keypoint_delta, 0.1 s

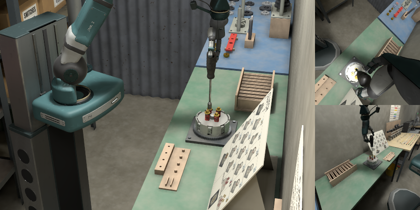R 175 740 1605, -18 80 -57, 24 60 76, 54, tips 15 12 124, 23 81 125, 6 81 125. Base. Camera 1041, -1 50 86, 100 2 0

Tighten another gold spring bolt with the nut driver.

R462500501603497492542502502t500500500i500500500m500500500 B500500500
